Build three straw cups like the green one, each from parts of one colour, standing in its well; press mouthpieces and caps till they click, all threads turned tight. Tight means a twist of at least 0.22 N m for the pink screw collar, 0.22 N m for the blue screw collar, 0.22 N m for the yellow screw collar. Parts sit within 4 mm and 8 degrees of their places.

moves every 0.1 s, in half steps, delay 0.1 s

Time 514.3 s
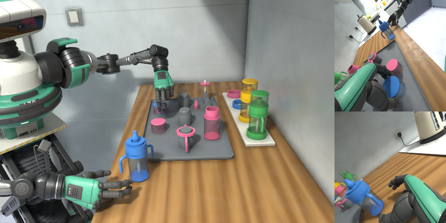C525 R458618406561534571576500435074t515502624i524591625m506591625r490540566l478539560e327592373 L485609514500600500488500599050t515485624i524420625m506420625r490460561l479461555e424584589

L487456408500480500500e556470484
L485464402498480501500r500499498l500499498
L483466402498480501500
L483466402498480501500
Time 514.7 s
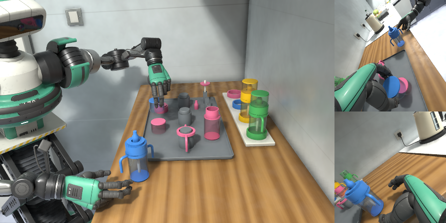C525 R458618406561534571576500435074t515502624i524591625m506591625r490540566l478539560e327591373 L482598495500600500474500597050t515485624i524420625m506420625r490459558l479460553e436577585

L485464402497478499500r499499499l500499499
L486464404497478499500
L486466404498480501500
L483466402500480500500r500498499l500499499
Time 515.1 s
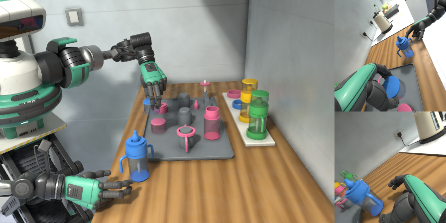C525 R458618406561534571576500435074t515502624i524591625m506591625r490540566l478539560e327591374 L479590474500600500459500591050t515485624i524420625m506420625r490459557l478459551e451564576

L483464402500478500500
L483464402498478501500e546430409
L486464404498480501500e535428407
L486464404497480499500
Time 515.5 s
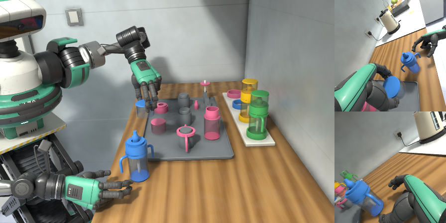C525 R458618406561534571576500435074t515502624i524591625m506591625r490540566l478539560e327592373 L476583453500600501445499584050t515485624i524420625m506420625r490457556l478458551e464549558

L484466404497480499500
L483480409498478501500
L486496418500478500500
L489518440500486500500
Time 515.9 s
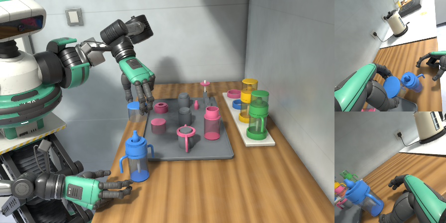C525 R458618406561534571576500435074t515502624i524591625m506591625r490540566l478539560e327592373 L473577433500600500433500574050t515485624i524420625m506420625r490457556l478458551e468536536

L493534465e502496466
L497544484e503506484
L500542494e504510494
L500526500
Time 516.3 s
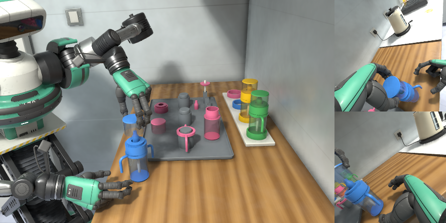C525 R458618406561534571576500435074t515502624i524591625m506591625r490540566l478539560e327592373 L472583423500600500428499570050t515485624i524420625m506420625r490457556l478458551e469535525

hold
hold
L500500500
Lt504471494i499516498m500513497
L501506502t505457486i498523495m499520494l500500501
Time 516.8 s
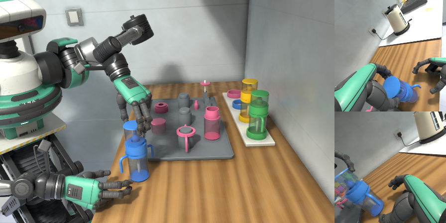C525 R458618406561534571576500435074t515502624i524591625m506591625r490540566l478539560e327592373 L472586423500600500429500570050t514485624i524420625m506420625r490457556l478458551e469536525

L501510502t505455485i498524495m499521494
L500510500t505454484i497525495m500522494
L500508500m500522493l501500500
L500510500
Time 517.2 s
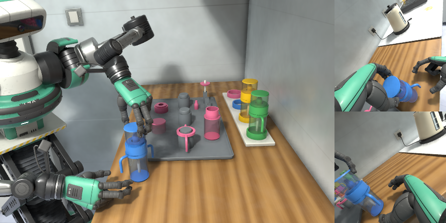C525 R458618406561534571576500435074t515502624i524591625m506591625r490540566l478539560e327592373 L472588423500600500429500570049t515485624i525420625m506421625r490457556l478458551e469536525

L500512500
hold
hold
R500500500 L500504500
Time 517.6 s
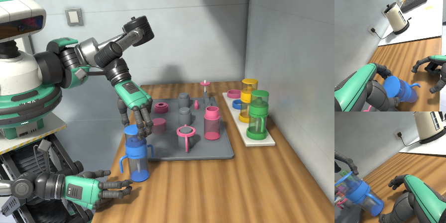C525 R458618406561534571576500435074t515502624i524591625m506591625r490540566l478539560e327592373 L472590423500600500429500570049t515485624i524420625m505421625r490457556l478458551e470537525

hold
L500506500
L500512500
L500520500
L500528500
L501534502
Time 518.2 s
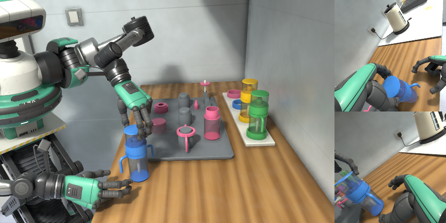C525 R458618406561534571576500435074t515502624i524591625m506591625r490540566l478539560e327592373 L472590423500600499429501570049t515485624i524420625m505421625r490457556l478458551e470537525

L501534502
hold
hold
L502510499
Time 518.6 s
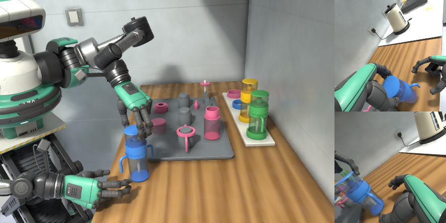C525 R457618406561534571576500435074t515502624i524591625m506591625r490540566l478539560e327592373 L472591423501600499428501570049t515485624i524420625m505421625r490457556l478458551e470538525

L500492500
L502490499
L500490500
hold
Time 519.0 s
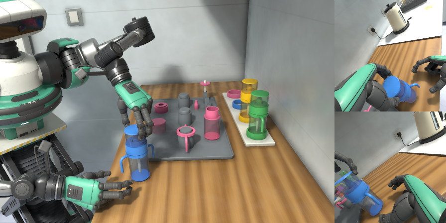C525 R458618405561534571576500435074t515502624i524591625m506591625r490540566l478539560e327592373 L472590423500600500429500570049t515485625i524420625m505421625r490457556l478458551e470538525

hold
hold
L500500500
L501482502t503460487i498521496m500519495e494486502
L501448504t502465490i498519497m501516496
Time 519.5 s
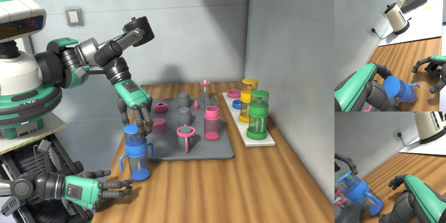C525 R458618406561534571576500435074t515502624i524591625m506591625r490540566l478539560e327592373 L472589423500600500429500570049t515485625i524420625m505421625r490457556l478458551e470537525

L505420515499498498500t502469492i498517498m501515497
L513410534500496500500t502471493i498516498m501514497
L525424557500490500500t502473494i498515498m500513497
L537450581500484500500t502475495i498514498e491502568
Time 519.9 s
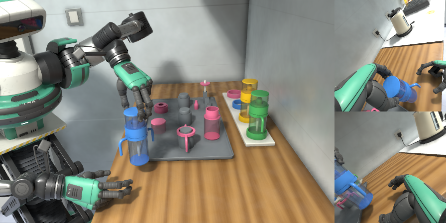C525 R458618406561534571576500435074t515502624i524591625m506591625r490540566l478539560e327592373 L473575427500600500428500569050t515485624i524419626m506420625r490457556l478458551e468533529

L543476595500482500500t502476495m500512497e490516579
L545490599500482500500i498513498e490530581
L548498598502482499500t502476495e489536575
L552498597502482499500m500511497e485538570
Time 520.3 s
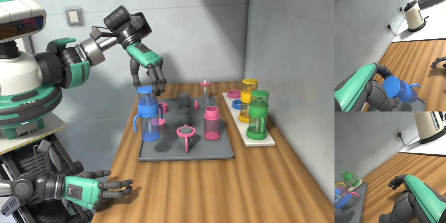C525 R458618406561534571576500435074t515502624i524591625m506591625r490540566l478539560e327592373 L482568446500600499420501559050t515485624i524420626m506420625r490457556l478458551e466537545

L558500595502482499500t502477496e483542564
L561500592502482499500e482542556
L564500588500482500500e482540548
L568498585500482500500e482536542
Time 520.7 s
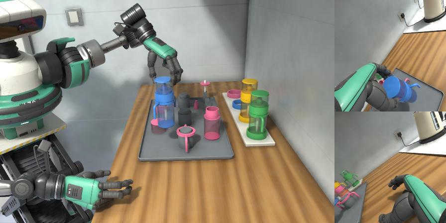C525 R458618406561534571576500435074t515502624i524591625m506591625r490540566l478539560e327592373 L494568466500600500412501548051t515486624i524420625m506420625r490457556l478458551e462546559

L571498584502482499500e483530533
L573500582502482499500e485526526
L574498579502482499500
L576498578500482500500t503477496i499511499m500510498
